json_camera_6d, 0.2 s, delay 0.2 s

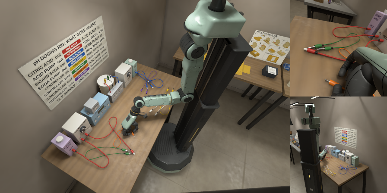R -102 281 1183, 17 77 61, -85 43 -31, 11, tips 22 34 129, 23 77 130, 8 52 89, -13 48 79. Base. Camera 1976, 3 -62 -78
{"arm": {"position": [-0.102, 0.281, 1.183], "rotation": [0.499, 0.468, -0.729, -0.851, 0.425, -0.309], "gripper": 0.011, "thumb": [0.022, 0.034, 0.129], "index": [0.023, 0.077, 0.130], "middle": [0.008, 0.052, 0.089], "ring": [-0.013, 0.048, 0.079]}, "base": [0.000, 0.000, 0.000]}

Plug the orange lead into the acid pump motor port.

{"arm": {"position": [-0.102, 0.291, 1.195], "rotation": [0.500, 0.466, -0.729, -0.850, 0.425, -0.312], "gripper": 0.011, "thumb": [0.022, 0.034, 0.129], "index": [0.023, 0.078, 0.130], "middle": [0.008, 0.052, 0.089], "ring": [-0.013, 0.048, 0.080]}, "base": [0.000, 0.000, 0.000]}
